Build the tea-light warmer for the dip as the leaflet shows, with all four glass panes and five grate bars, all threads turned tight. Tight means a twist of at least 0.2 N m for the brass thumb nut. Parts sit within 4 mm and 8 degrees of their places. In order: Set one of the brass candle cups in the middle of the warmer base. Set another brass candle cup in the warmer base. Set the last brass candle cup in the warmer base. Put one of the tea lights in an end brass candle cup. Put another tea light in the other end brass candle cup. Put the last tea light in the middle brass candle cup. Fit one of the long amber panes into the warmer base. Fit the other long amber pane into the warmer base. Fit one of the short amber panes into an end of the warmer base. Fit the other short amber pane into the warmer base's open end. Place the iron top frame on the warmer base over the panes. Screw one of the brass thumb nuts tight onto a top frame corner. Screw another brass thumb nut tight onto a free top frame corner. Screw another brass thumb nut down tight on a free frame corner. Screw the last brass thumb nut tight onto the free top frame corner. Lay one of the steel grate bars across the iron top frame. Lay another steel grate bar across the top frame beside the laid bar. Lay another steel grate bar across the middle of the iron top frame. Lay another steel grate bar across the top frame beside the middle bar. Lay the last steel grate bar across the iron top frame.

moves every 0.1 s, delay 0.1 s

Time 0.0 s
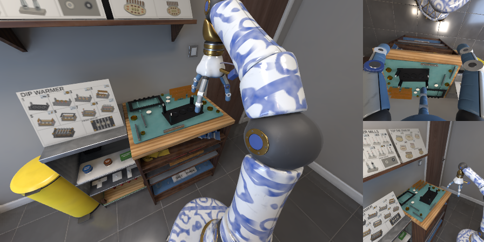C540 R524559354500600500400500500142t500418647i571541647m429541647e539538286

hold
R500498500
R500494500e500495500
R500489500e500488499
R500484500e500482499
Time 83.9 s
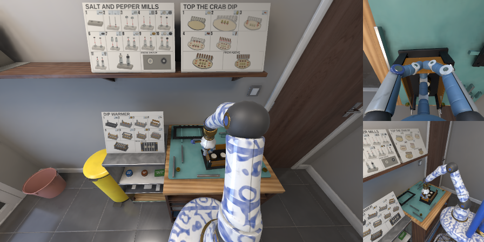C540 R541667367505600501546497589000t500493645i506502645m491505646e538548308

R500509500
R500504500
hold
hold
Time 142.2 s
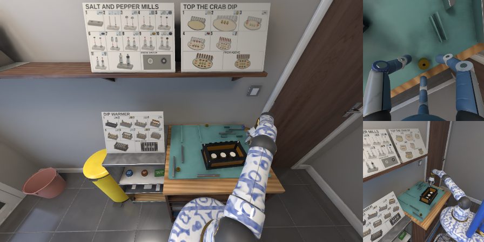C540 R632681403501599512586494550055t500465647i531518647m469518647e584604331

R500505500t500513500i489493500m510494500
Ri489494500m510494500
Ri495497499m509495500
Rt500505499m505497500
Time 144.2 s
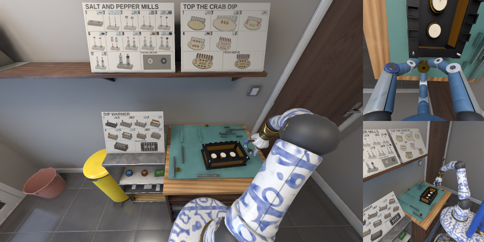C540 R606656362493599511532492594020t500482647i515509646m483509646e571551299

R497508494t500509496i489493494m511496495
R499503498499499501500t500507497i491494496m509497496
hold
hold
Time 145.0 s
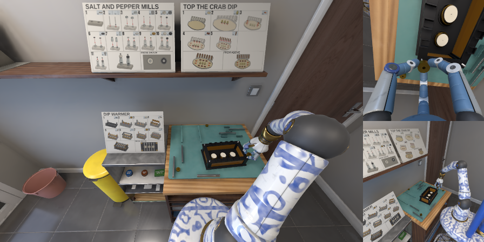C540 R604658358491599510525493597021t500482647i516509647m484510646e571550297

R499509498
R499510499
R500508500
hold
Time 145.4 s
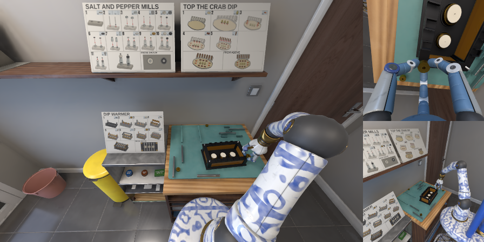C540 R603662357491599510525493597021t500482646i516510647m484510646e572551298

Ri488494494m509495496
Rt500508497i487493494m510494496
Rt500509496i486492493m511493495
R505501500497500497500t500504498i493496497m506496498
R513502501492500492500t500499500i500499500m501500500
R519501499491500491500t500499500i500501500m498501500
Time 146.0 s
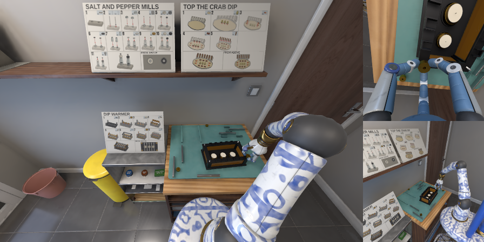C540 R604662357492599508525494597021t500482646i517510647m485510646e572551299

R520501496t500499500i498500499m495503501
R516500490t500498500i495499498
R511499486t500497500i497497498m496502500
R504499485t500492500i503498498m493504500
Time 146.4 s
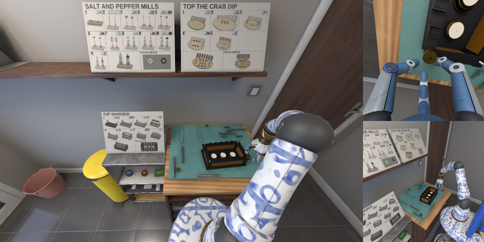C540 R611663356499600501525500597028t500480646i522516649m483511646e571553302

R499500485i504497498m495503500
R493500486i504497498m496502501
R488500488t500498500i505492498
R484500493i508489500
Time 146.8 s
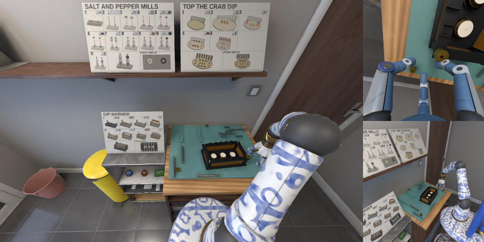C540 R611662350500600501526499597039t500473647i515524644m477514646e570550298

R482501499i513489502
R483502506i518493505
R487503512i520498506
R494502515i518503506
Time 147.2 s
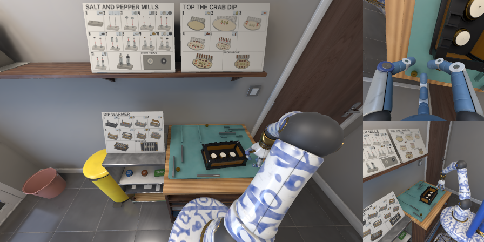C540 R606662350500600501525499597033t500472647i517507642m476514647e568549298

R501501514i512501503
R506499512i497504501
R510500508i491505500
R513500504i490504499e509505501
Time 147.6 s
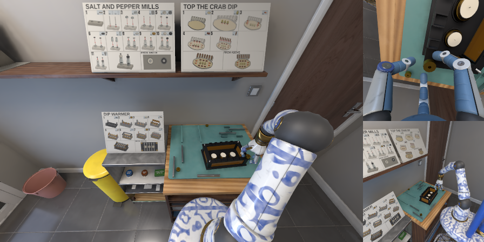C540 R606663356500600500525500597043t500472647i532511648m476514647e569552302

R514500499i493500499e509504498
R513499493i493499498
R510499488i492497498
R504500485i492495498
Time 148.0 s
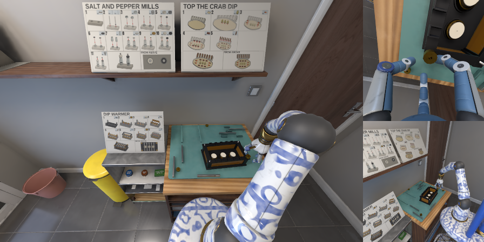C540 R611662356500600500525500597043t500472647i529518648m476514647e572553301

R499500485i493493498
R493500486i497490498
R488500488i500488498
R484501493i505488500
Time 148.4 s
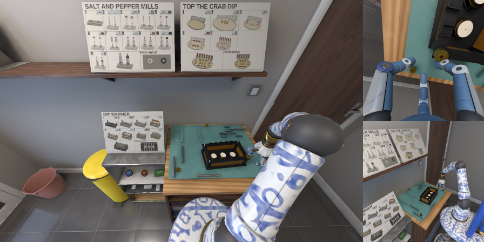C540 R611662351500600501525499597038t500472647i516521645m476514647e571551298

R483502500i511492502
R485502506i513498504
R489502511i515502505
R494501514i514506505
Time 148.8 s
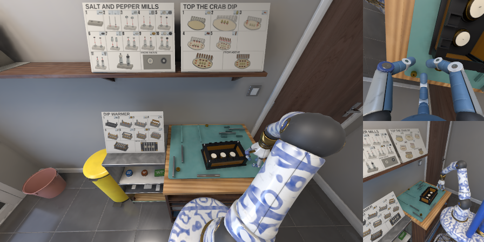C540 R606662350500600501525499597032t500472646i517505642m476514647e569549298

R500500515i511505503
R506500512i506504502
R510500508i502504501
R512500504i495504500
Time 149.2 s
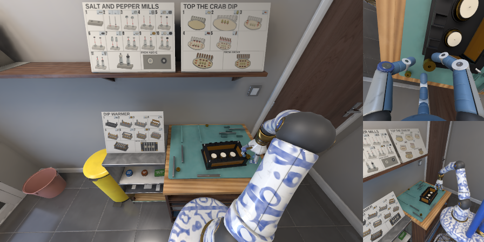C540 R606662355500600500525500597043t500472646i531510647m476514647e569551301

R514500499i493500499
R513500494i490500498
R510500489i489499498
R505500485i488497497
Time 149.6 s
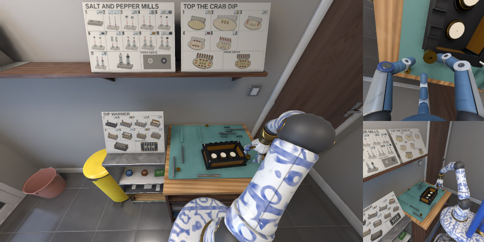C540 R611662356499600500525500597045t500472647i532517648m476514647e572553302

R499499484i490493497
R493499486i492493497
R488500488i496491498
R485501493i502491500
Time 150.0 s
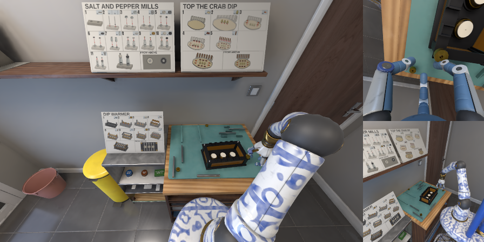C540 R611662351500600501525499597038t500472647i515521645m476514647e571551299

R484501499i508493502
R485502506i513496504
R488502511i517500505
R493502514i519503506
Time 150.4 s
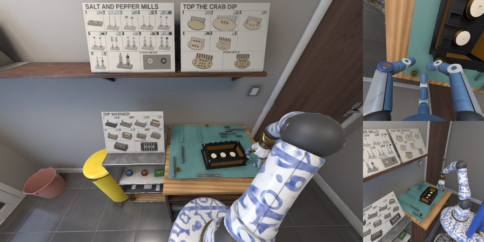C540 R606662350500600501525499597029t500472646i510507641m476514647e568549298

R499502516i519508507
R505501514i514510505
R510500510i507510503
R513500504i497505500
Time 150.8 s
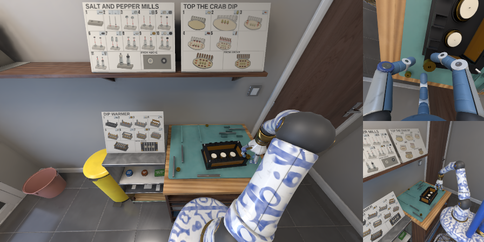C540 R605662355500600500524500597042t500472646i531510648m476514647e569551301

R514500499i492501499
R512500494i491499498
R510500489i490497498
R505500485i490495497
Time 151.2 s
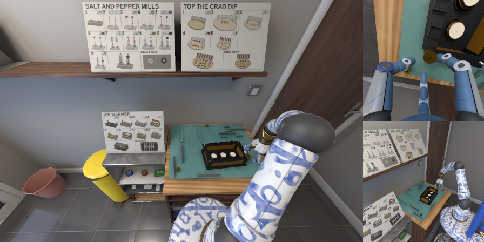C540 R611663355499600500525500597045t500472647i531519648m476514647e572553301

R499499484i491492497
R493499485i493492497
R488500489i496492498
R485500493i501490499
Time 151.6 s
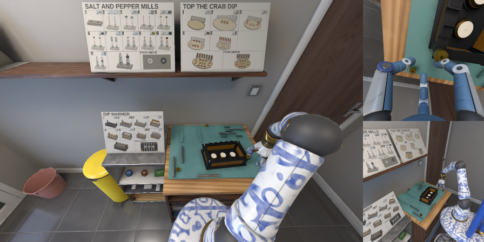C540 R611663351500600501525499597039t500472647i518522645m476514647e571551299

R484501499i506493501
R486501506i510496503
R489501511i514498504
R493501514i515502505
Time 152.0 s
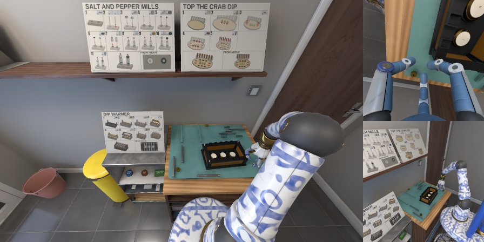C540 R605662351500600501525499597031t500472646i515506642m476514647e568549299

R500502515i515506505
R506501513i511505503
R511500509i506506502
R513500504i502504501
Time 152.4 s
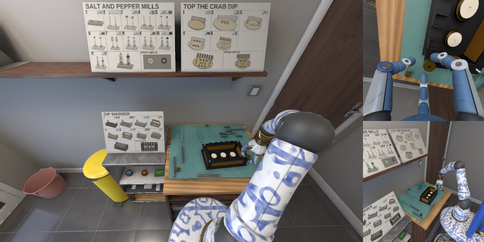C540 R606663355500600500524500597042t500472646i531509647m476514647e569551301

R514500499i497503500
R512500494i494501500
R509500489i491500499
R505500485i487498498
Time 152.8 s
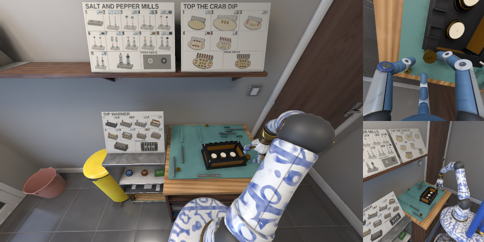C540 R611662355499600501524500597048t500472647i537518649m476514647e572553301

R500500483i484494497
R495500484i484489496
R489500487i488484496
R485500492i494483497
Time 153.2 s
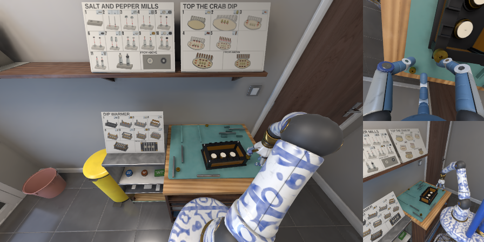C540 R611663351500600501525499597044t500472647i523526647m476514647e571551299

R483500498i502484499
R485501506i507492501
R489501511i508498502
R492501516i511503504
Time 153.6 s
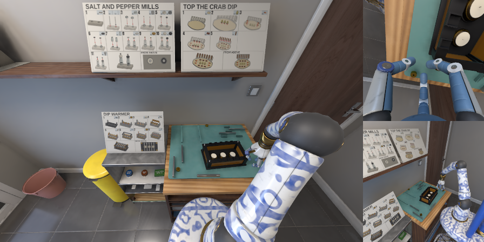C540 R605662351500600501525499597030t500472646i514504642m476514647e568549299

R494501524i512507505
R496501523i511511505
R498500513i506512503
Ri501506501
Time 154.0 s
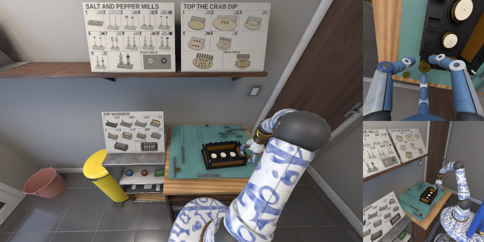C540 R603663358500600500524500597038t500472646i525508646m476514647e568552303

Ri498502500
hold
R506500498
R515500494
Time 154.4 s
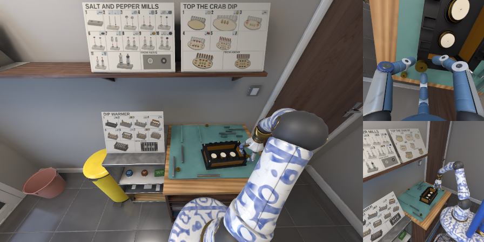C540 R603662359500600500525500597040t500472646i526514647m476514647e568552303

R520500492
R518500492
R513500491i497499499
R510500488i494497498
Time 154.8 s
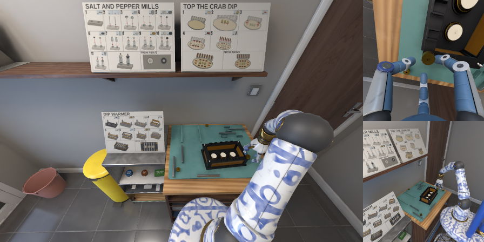C540 R610662356499600501525500597043t500472646i529517648m476514647e571553302

R505500485i493494498
R499500484i494492498
R493500486i495492498
R488500488i500488499
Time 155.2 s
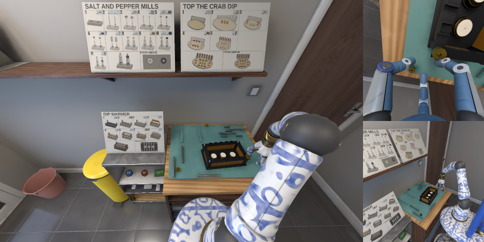C540 R612663351500600501525499597041t500472646i521522646m476514647e571551299

R484501494i505490500
R483501501i510492502
R486501507i511497503
R489501511i511502504
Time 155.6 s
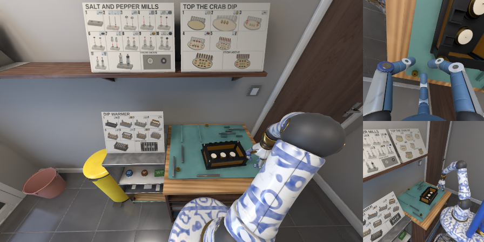C540 R607662349500600501525499597033t500472646i516508643m476514647e569549298

R495501513i506505502
R501500514i504503501
R507499512i502503501
R511500509i500503500
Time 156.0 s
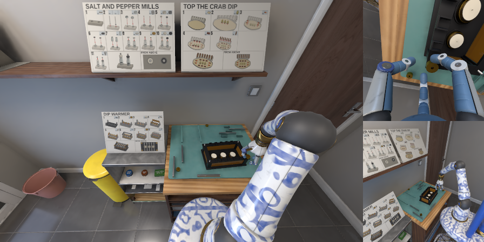C540 R605663354500600500524500597040t500472646i528509647m476514647e568551301

R514500504i497504500
R515500499i494504499
R514500493i490503499e508501495
R511500488i486500498
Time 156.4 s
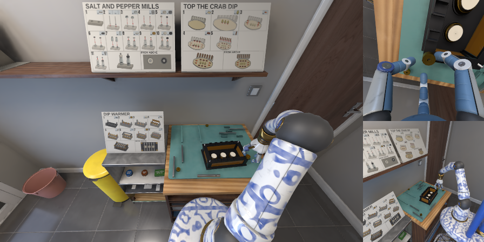C540 R610663356499600500524500597047t500472646i536515648m476514647e572553302

R507500485i482498497
R500500484i482492496
R494500484i483490496
R489500488i492492497
